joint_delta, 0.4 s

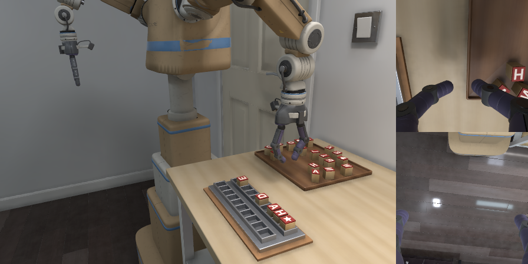R joints 121 8 -122 99 -59 26 89, 387 -129 251, 0 0 -100, 0 100 0, 126, tips 0 -74 146, 0 74 147. L joints 114 75 105 113 53 -8 82, -84 556 76, 1 -1 -100, -100 5 -1, 21, tips 0 20 146, 0 -18 146. Torso joints 581. Base. Camera 411 1083 395, -38 -86 -33, -91 42 -5

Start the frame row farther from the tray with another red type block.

R499499499497500501498500 L483650466363544526477501t500500500i500499500 B500500500
